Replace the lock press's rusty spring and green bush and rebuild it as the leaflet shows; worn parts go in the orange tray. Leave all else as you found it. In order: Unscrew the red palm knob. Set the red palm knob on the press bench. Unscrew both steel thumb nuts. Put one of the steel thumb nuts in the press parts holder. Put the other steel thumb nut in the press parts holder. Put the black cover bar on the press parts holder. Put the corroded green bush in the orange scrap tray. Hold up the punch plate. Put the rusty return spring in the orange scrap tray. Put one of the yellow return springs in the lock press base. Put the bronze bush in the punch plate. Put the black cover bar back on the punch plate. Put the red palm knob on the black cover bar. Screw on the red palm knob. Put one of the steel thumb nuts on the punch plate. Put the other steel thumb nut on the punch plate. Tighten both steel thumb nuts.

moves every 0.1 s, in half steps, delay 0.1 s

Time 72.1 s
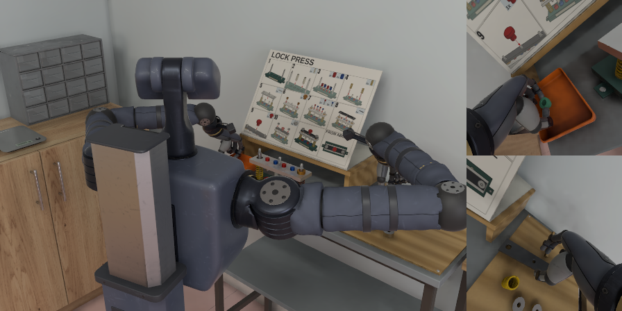C525 R603670558500600500570500571044t515517624i523576625m506576625r490540566l479539559e602625461 L496686639500600500430500428012t517473607i518437607m506456567r490458560l478460554e399637608

L500508500
hold
hold
Li501502500
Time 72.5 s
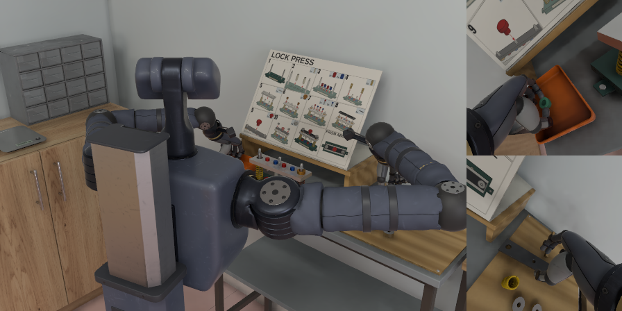C525 R603670558500600500570500571044t515517624i523576625m506576625r490540566l479539559e602625461 L496688639500600500430500428012t517473607i518437607m506456567r490458560l478460554e399638608

Lt500500501i500501500
Lt500502500i500498500
Lt499503500i499497499
Lt499505500i499496500
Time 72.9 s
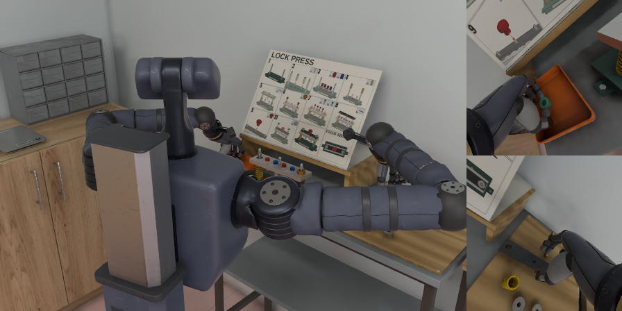C525 R603670558500600500570500571044t515517624i523576625m506576625r490540566l479539559e602625461 L496688639500600500430500428014t517474607i518436608m506456567r490458560l478460554e399638608

Lt499507500i499492500m500500502r500501502l500500501
Lt500503499i499493500m500501505r500500502l500500502
Lm500501505r500500503l500500503
Lm500501505r500500502
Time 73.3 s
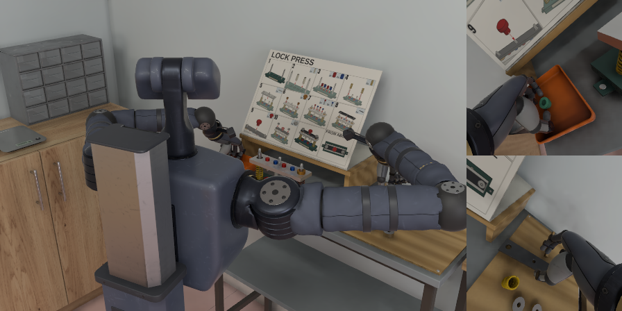C525 R603670558500600500570500571044t515517624i523576625m506576625r490540566l479539559e602625461 L496688639500600500430500428023t516480606i517428607m506456570r490458561l478460556e399638608

Li500499500m500500503r500500502
L500494500r500500502l501500502e500492500
L500484500e498484501
Re499498498 L500472500
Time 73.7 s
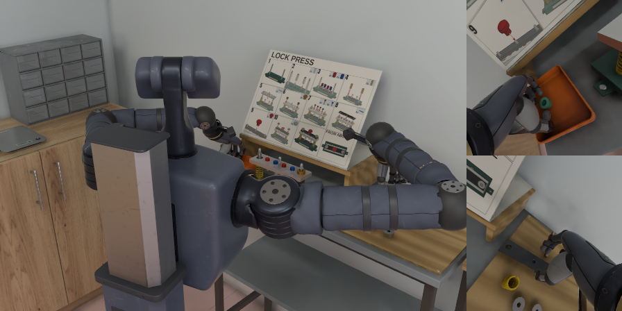C525 R603669558500600500570500571044t515517624i523576625m506576625r490540566l479539559e602625461 L496687639500600500430500428023t516479606i517427607m506457574r490458564l478460558e399637608

L499462498r500501501l500501501
L501452498
L504448493r500501501
L514438483
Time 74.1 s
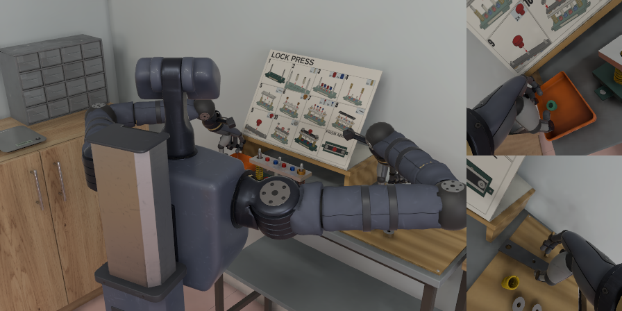C525 R603670558500600500570500571044t515517624i523576625m506576625r490540566l479539559e602625461 L496679639500600500430500428023t516479606i517427607m506457574r490459565l478461559e399633608

L523432472l501500500
L534430459
L545432445
L551436437
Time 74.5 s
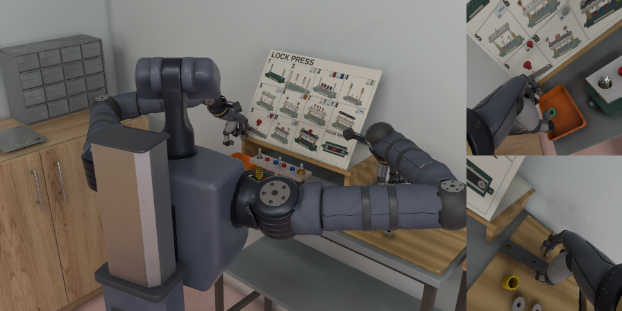C525 R603670558500600500570500571044t515517624i523576625m506576625r490540566l479539559e602625461 L502664632500600501430500428023t516479606i517427607m506457574r490459566l479461559e403627609

L552444435e553462503
L555454432e556460500
L560464426e564462498
L561476424
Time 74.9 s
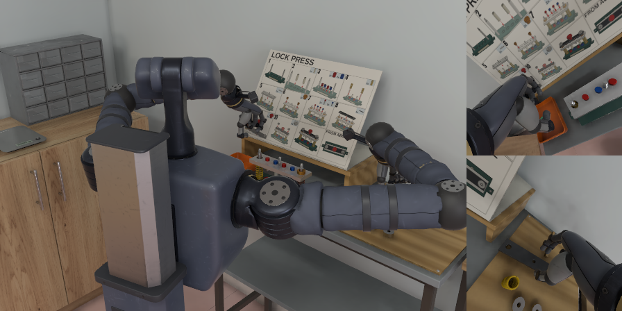C525 R603670558500600500570500571044t515517624i523576625m506576625r490540566l479539559e602625461 L513653617500600501430500428023t516479606i517427607m506457574r490459566l479461559e415619609

L562486426
L557494431
L551496437
L541500448
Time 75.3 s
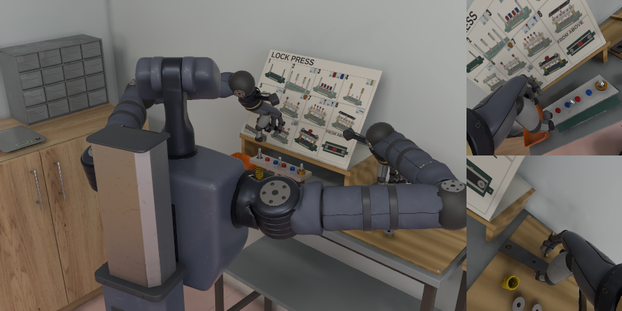C525 R603670558500600500570500571044t515517624i523576625m506576625r490540566l479539559e602624461 L526650601500600501430500428023t516479606i517427607m506457574r490459566l479461559e430614608

L534504459
L523508471
L513512482
L506510492
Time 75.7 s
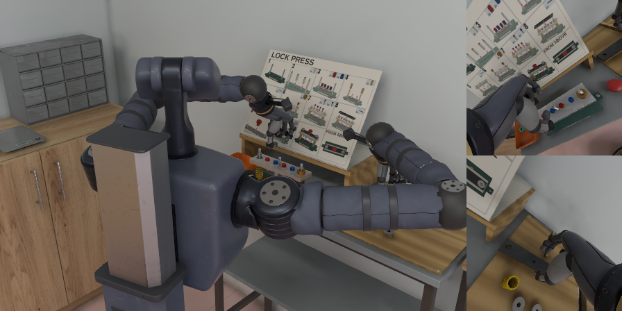C525 R603670558500600500570500571044t515517624i523576625m506576625r490540566l479539559e602624461 L533651593500600501430500428023t516479606i517427607m506457574r490459566l479461559e440613606

hold
L500500500
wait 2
Lt500501501i500499502m500500501
Lt501505509i500492511m499499512
Lt503516516i501480517m499487534
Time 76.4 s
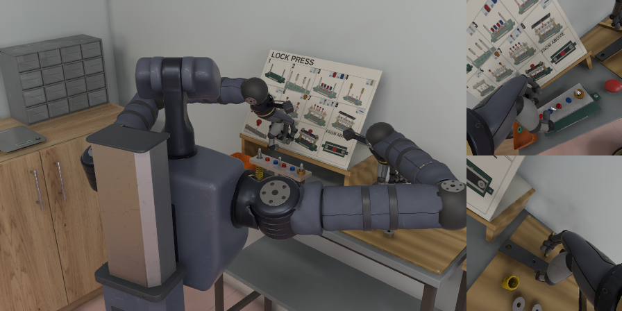C525 R603670558500600500570500571044t515517624i523576625m506576625r490540566l479539559e602624461 L533652593500600500430500428024t516480606i517426609m506457574r490459566l479461559e441613606

Lt501526516i503473514m499456548
Lt498527509i506478506m501442538
Li504491501m501452518
Li504496499m501473502
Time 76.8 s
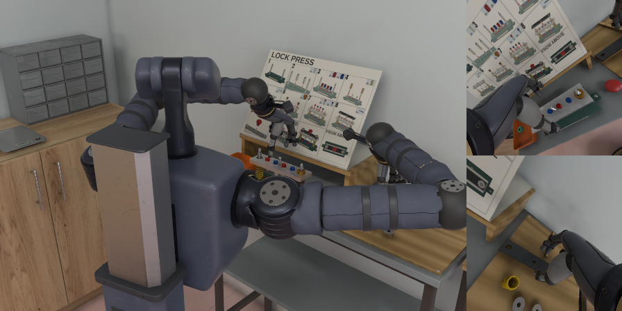C525 R603670558500600500570500571044t515517624i523576625m506576625r490540566l479539559e602624460 L533652593500600500430500428090t517508624i521396625m505410626r490459566l479461559e441613606

Lt499502499
hold
L499504498t499490501i501509501m500506499
L499512498i501512501m500512499e498500501
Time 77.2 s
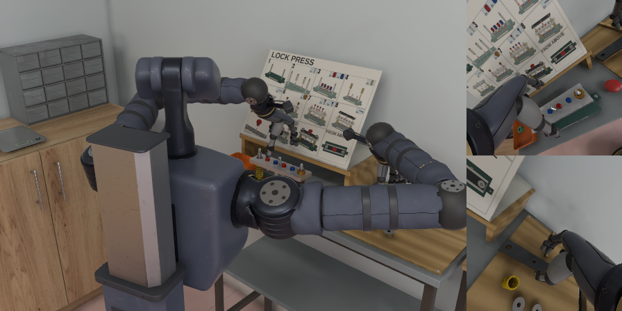C525 R603670558500600500570500571044t515517624i523576625m506576625r490540566l479539559e602624460 L533652593500600500430500428096t515511623i523394624m506394626r490459566l479461559e441613606

L500522500t500491501i500513500m500512500e500502500
L500528500t500494500i500504499m500506500
L500532500t500497500i500501500
L500532500t500484501i500507501m500508500r500500499l500500499
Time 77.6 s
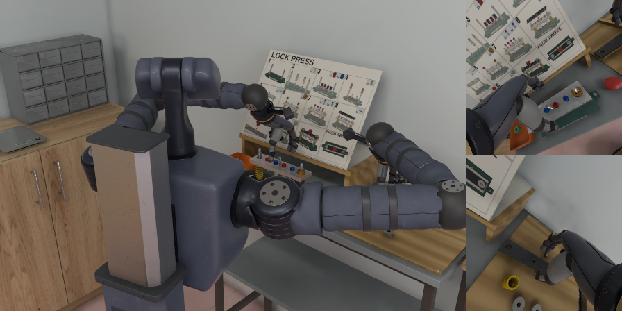C525 R603670558500600500570500571044t515517624i523576625m506576625r490540566l479539559e602625460 L533657592500600500430500428078t515500624i524408625m506406625r490459566l479461559e441614606

L500532500498500499500t500496500i500503500m500501500r500500501l500500501
L498534501t500501500i500501500m500502500l500500501
L498530501500500500500t500506499r500500501
L499524498
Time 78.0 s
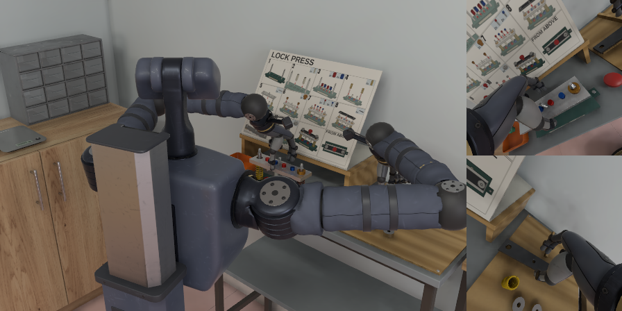C525 R603670558500600500570500571044t515517624i523576625m506576625r490540566l479539559e602625461 L533664592500600499430500428071t515495625i524410625m506409625r490460566l479461560e441619607

L501514498t500501500l500500499
L500506500
L500502500
hold
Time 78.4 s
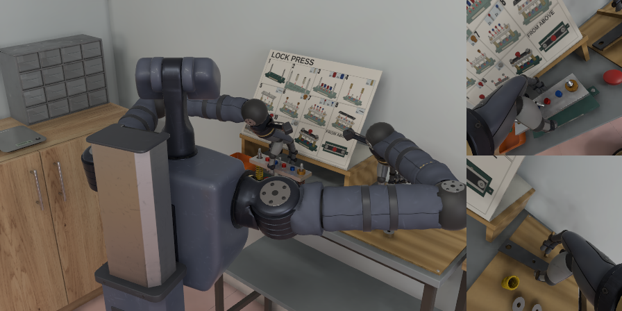C525 R603670558500600500570500571044t515517624i523576625m506576625r490540566l479539559e602625461 L533667592500600500430500428073t515497624i524410625m506409625r490460566l478461559e441621607

hold
Lt500493500i500507500m500507500
Lt500488500i500512500m500512500
Li500512500m500512500
Lt500489500i500512500m500512500
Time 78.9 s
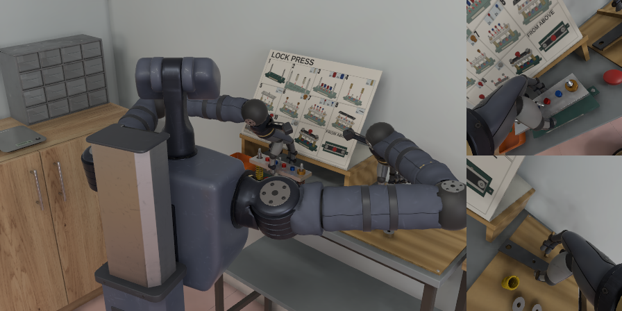C525 R603670558500600500570500571044t515517624i523576625m506576625r490540566l479539559e602625461 L533667592500600500430500428057t515489625i524418625m506418625r490460566l478461559e441621607

Lt500499500i500502500m500503500
Lt501481497i499508499m500507498r500500498l501500499
Lt503465492i498515497m500514496r500500497l501500497
Lt504457487i498521496m500519494
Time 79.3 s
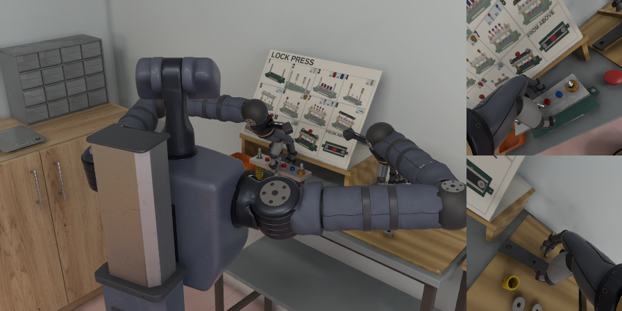C525 R603670558500600500570500571044t515517624i523576625m506576625r490540566l479539559e602625461 L533667592500600500430500428051t515487624i524421626m506421625r490460565l479461559e441621607

L500494500t504459488r500500497
L500484500t504457486i498524495m499523493r500500497l501499497
L500468500
L500452500r500500497
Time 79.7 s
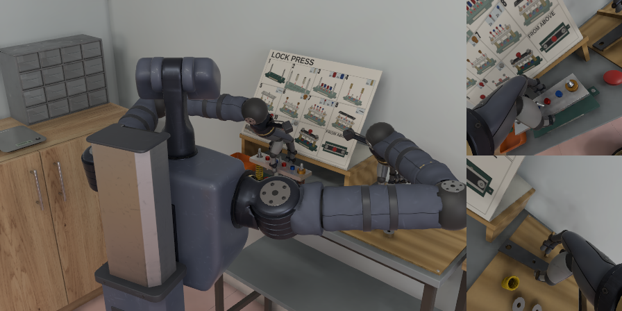C525 R604670558500600500570500571044t515517624i523576625m506576625r490540566l479539559e602625461 L533665592500600500430500428050t515486625i524421626m506421625r490460562l479460555e441620607

L498440501m500522493r500500497l500500498
L498438499e498464492
L499440498r500499497l500500498e500466492
L500442500e502470491
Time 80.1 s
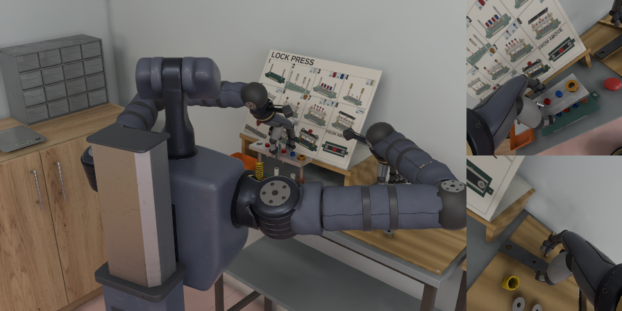C525 R603670558500600500570500571044t515517624i523576625m506576625r490540566l479539559e602625461 L533654592500600500430500428050t515486625i524421626m507421625r490460559l479460553e441615606

L497444503e498472492
L490448509r499499499l500499499e490476495
R498494499 L478458519e477484500
R498484499 L460472535e457498508
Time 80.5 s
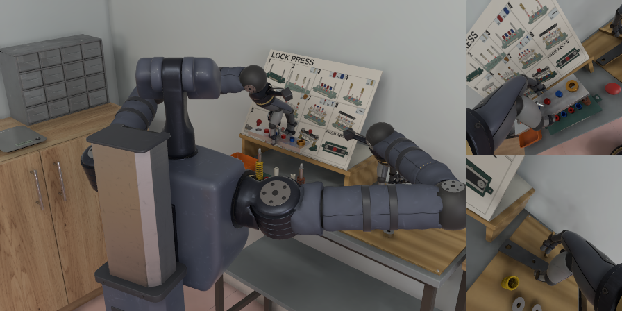C525 R604670558500600500570500571044t515517624i523576625m506576625r490540566l479539559e602625461 L532643594500600500430500428050t515486625i524421626m507421625r490459557l479460551e440609605

R490472501 L442484550r500499499l500499500e437506512
R475462501 L429494564e423516514
R455460503 L421496571e412518511
R433466505 L417498574e408518506
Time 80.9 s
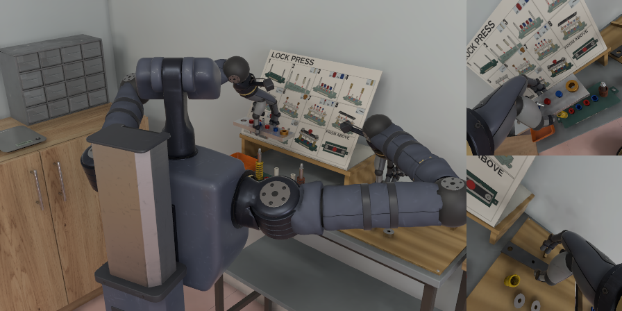C525 R600663558500600500570500571044t515517624i523576625m506576625r490540566l479539559e602623461 L519640606500600500430500428050t515486625i524421626m507421625r490458556l478458551e427610607

R415472510 L415498575
R404474522 L415498575
R399474533 L418496576
R400474542e486444589 L418496576
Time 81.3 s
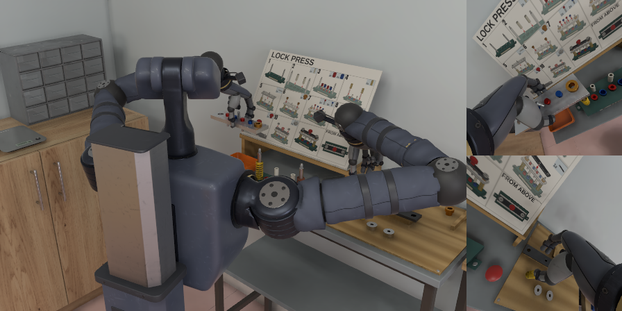C525 R581657562500600501570500571044t515517624i523576625m506576625r490540566l479539559e602617470 L501640622500600500430500428050t515486625i524421626m507421625r490458556l478458551e408615608

R403474545e477442594 L417498574
R409476545e471448594 L417496574
R415478543e467454587 L417496574
R426484538 L419496571
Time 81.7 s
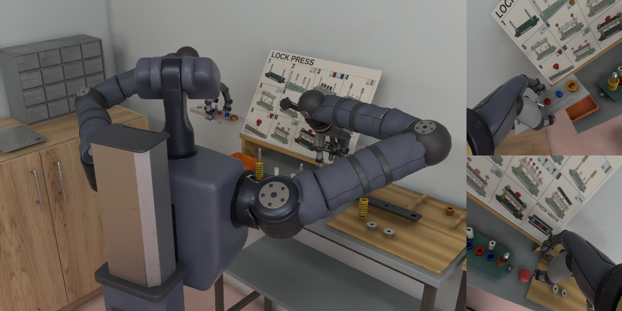C525 R561652572500600500570500571044t515517624i523576625m506576625r490540566l479539559e597605490 L483640639500600499430500428050t515486625i524421626m507421625r490458556l478458551e394620605

R438494530 L426498567
R453510524 L434496559
R467526516 L446496549e478502490
R482542509 L455496540e483498490
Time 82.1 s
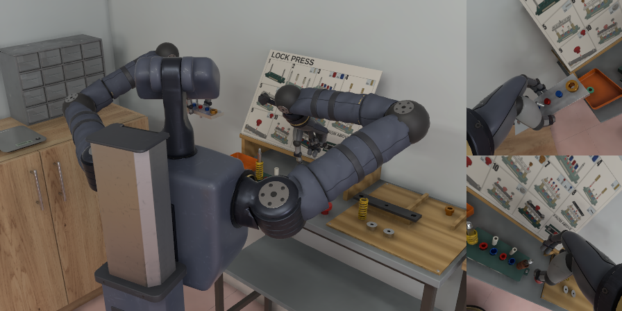C525 R548652579500600500570500571044t515517624i523576625m506576625r490540566l479539559e591599504 L467641653500600499430500428050t515486625i524421626m507421625r490458556l478458551e386623602

R492550502 L467496530
R498550499 L476494519
R499546498 L487494512
R499542498
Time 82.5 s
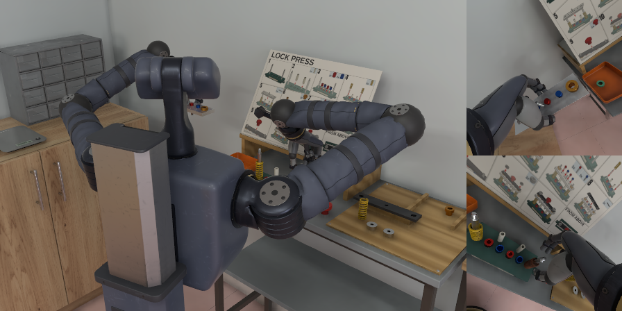C525 R546663580500600500570500571044t515517624i523576625m506576625r490540566l479539559e590603509 L461641660500600499430500428050t515486625i524421626m507421625r490458556l478458551e383623601

R499538498
R500530500 L501496498
R502518499
R501508498 L499496498
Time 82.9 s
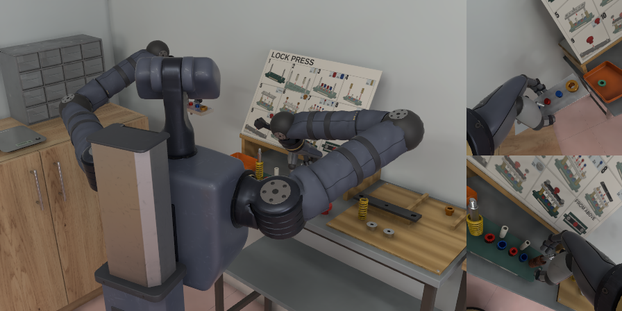C525 R546670580500600500570500571044t515517624i523576625m506576625r490540566l479539559e591607511 L460641660500600500430500428050t515486625i524421626m507421625r490458556l478458551e383623601

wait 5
R499498498
hold
hold
Rt500502500i500498500m500497500
Rt500511500i500489500m500489500 L501494498
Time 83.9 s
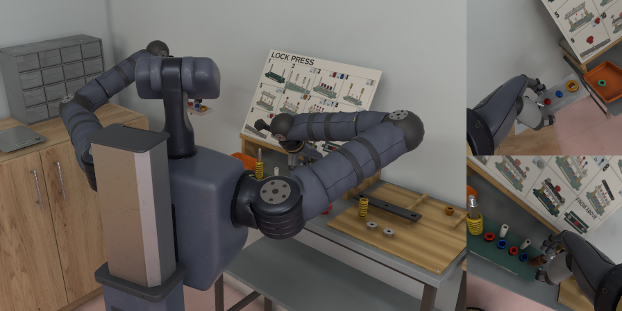C525 R546671579500600500570500571044t515517624i523576625m506576625r490540566l479539559e591607511 L460641660500600500430500428050t515486625i524421626m507421625r490458556l478458551e383623601

Rt500512500i500488500m500488500
Rt500511500i500488500m500488500
Rt500510500i500495500m500495500 L499496498
Rt500505500i500495500m500495500
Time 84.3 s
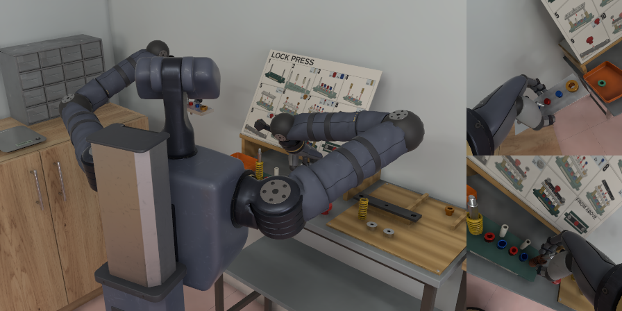C525 R546671579500600500570500571019t515529624i524563625m506563626r490540566l479539559e591607511 L461640660500600500430500428050t515486625i524421626m507421625r490458556l478458551e383623601

Rt500500499i500498499m500498499
Rt501504498i499495499m500495498r500500498l500500499
Rt501511496i499494498m500494497r500500497l500500497
Rt501514496
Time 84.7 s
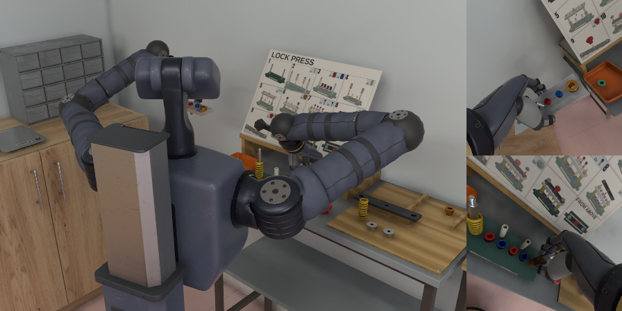C525 R546671579500600500570500571017t515529624i524561625m506561625r490540565l479539559e591607511 L460640660500600500430500428050t515486625i524421626m507421625r490458556l478458551e383623601

R501498498t501514496i499493498m499494498r500500497
R501490498r500500497l501501498
R500478500m500493498l501501498
R500466500r500500497l501501498e494480493
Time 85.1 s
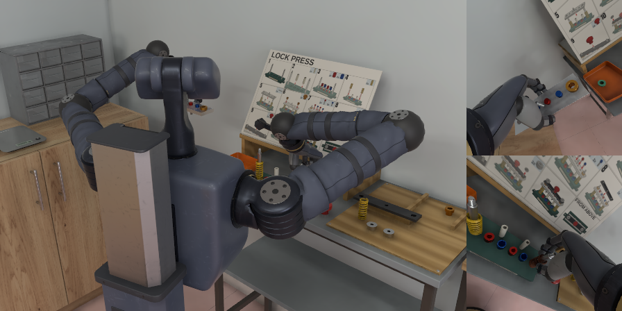C525 R547669579500600500570500571015t515530624i524561625m506561625r490540561l479540556e591607511 L460641660500600500430500428050t515486625i524421626m507421625r490458556l478458551e383623601

R499460498l500500498e495476489
R499456498r500501497l500500498
R499456498
R499456498r500501498l500500498
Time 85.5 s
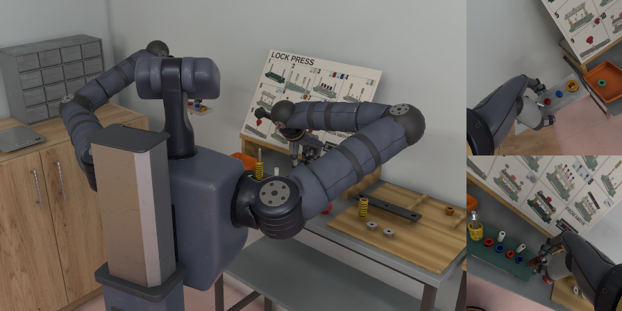C525 R546661579500600500570500571016t515530624i524561625m507561626r490541558l479540553e590603509 L460640660500600500430500428050t515486625i524421626m507421625r490458556l478458551e383623601

R500454500
R500454500
R499456498r499501499l500501499
R501456498
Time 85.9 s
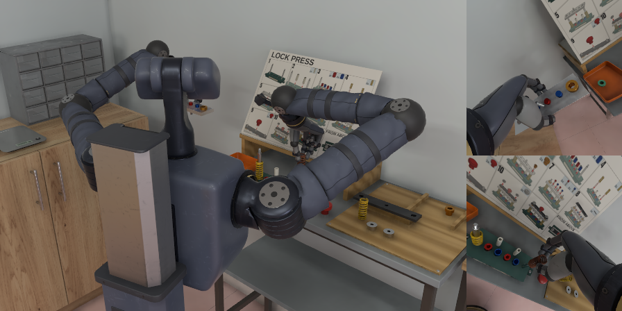C525 R546651580500600500570500571016t515530624i524561625m507561626r491541557l479540552e589599507 L460640660500600500430500428050t515486625i524421626m507421625r490458556l478458551e383623601

R499456498
R498456501500498500500m499493497r500501499
R493458506500496500500
R481464520500492500500e481478514
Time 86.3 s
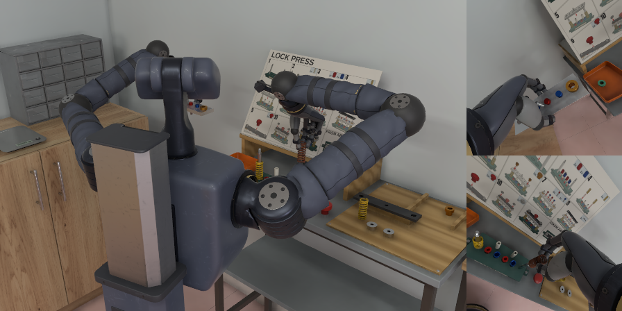C525 R546642580500600500569500572016t515530624i524561625m506561626r490542556l478541551e588596506 L460640660500600500430500428050t515486625i524421626m507421625r490458556l478458551e383623601

R466472535500488500500
R451484554500486500500
R440496565500484500500
R432504574500482500500
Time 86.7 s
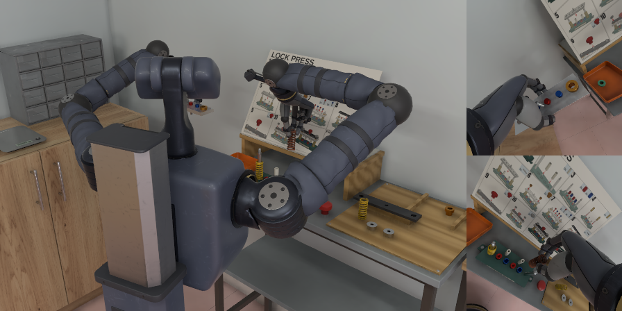C525 R538637589500600500562501578015t515530624i524561625m506560625r490543556l478541551e583592512 L460640660500600500430500428050t515486625i524421626m507421625r490458556l478458551e383623601

R429506577502480499500
R427508578502480499500
R428508575502480499500
R430518574502480499500
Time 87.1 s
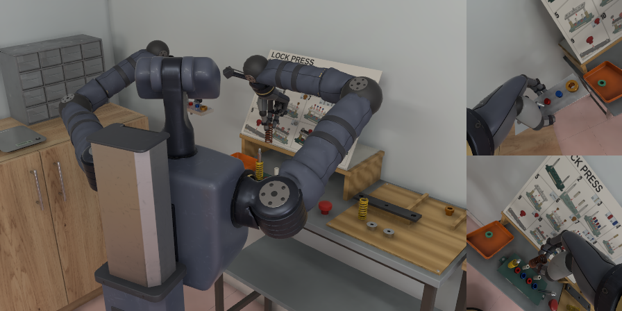C525 R522638606500600499550501586015t515530624i524561625m506560625r490543556l478541551e571593528 L460640660500600500430500428050t515486625i524421626m507421625r490458556l478458551e383623601

R433530571502480501500
R440544565501480502500
R448556557502482501500
R457562546502484499500
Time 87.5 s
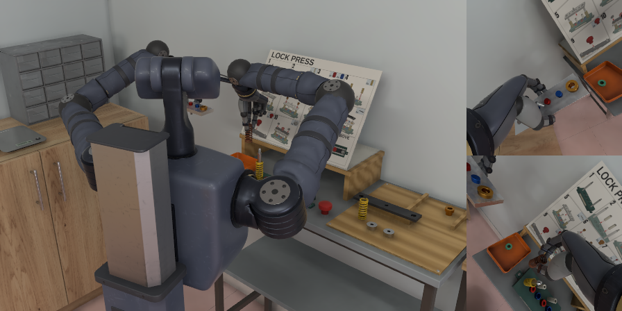C525 R508646621500600499537501593015t515530624i524561625m506560625r490543556l478541551e559598541 L460641660500600500430500428050t515486625i524421626m507421625r490458556l478458551e383623601

R466560535502486499500
R478552525502488501500
R486544517502490501500
R494534508500494500500
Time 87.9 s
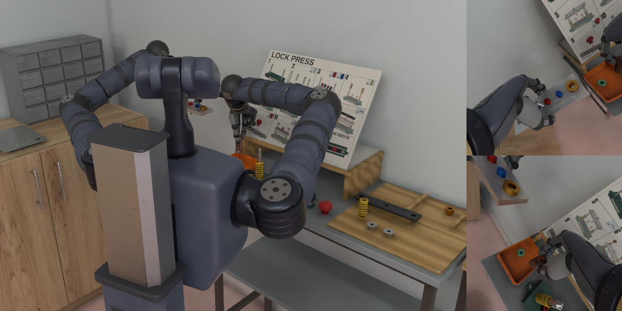C525 R502658629500600499527500596015t515530624i524561625m506560625r490543556l478541551e553606548 L460641660500600500430500428050t515486625i524421626m507421625r490458556l478458551e383623601

R496522501500496500500
R498510499
hold
hold
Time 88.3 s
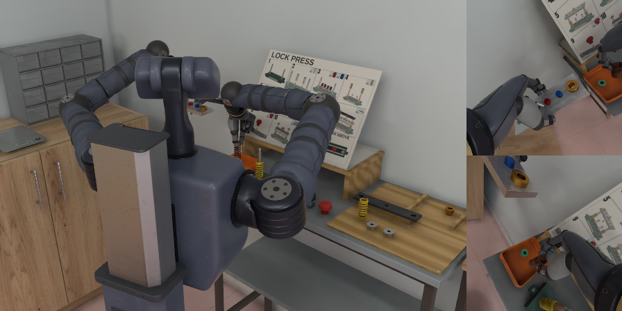C525 R501663630500600499525500597015t515530624i524561625m506560625r490543556l478541551e553609549 L460640660500600500430500428050t515486625i524421626m507421625r490458556l478458551e383623601

R502508499e499496498
R502518499
R499530498
R499538498
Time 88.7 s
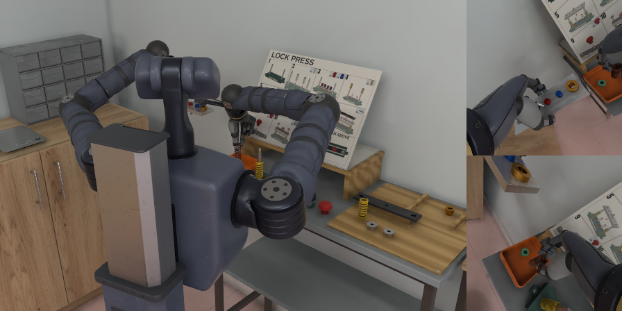C525 R501665630500600500525500597015t515530624i524561625m506560625r490543556l478541551e553609549 L460641660500600500430500428050t515486625i524421626m507421625r490458556l478458551e383623601

R501540498502498499500
R499534498
R500524500
R500516500
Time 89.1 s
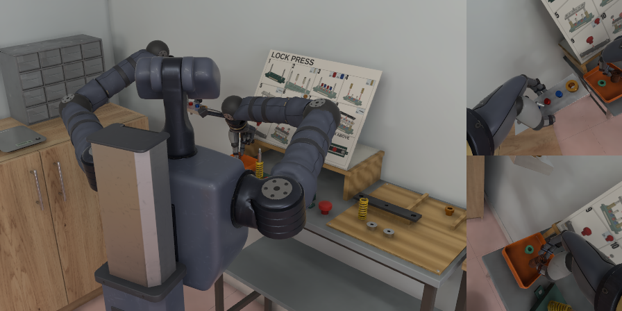C525 R501674630500600500524500597015t515530624i524561625m506560625r490543556l478541551e553613550 L460640660500600500430500428050t515486625i524421626m507421625r490458556l478458551e383623601

hold
R501500498
hold
hold
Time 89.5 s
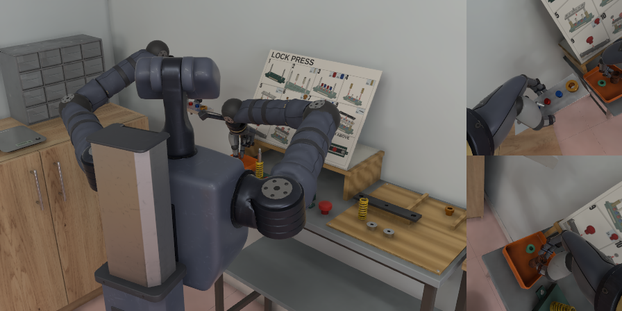C525 R501675630500600500524500597015t515530624i524561625m506560625r490543556l478541551e553614550 L460640660500600500430500428050t515486625i524421626m507421625r490458556l478458551e383623601

Rt501509498i499495498m500495498
Rt500503499i500498499m500498499
Rt500499500i500501500m500501500
Rt500498500i500502500m500502500
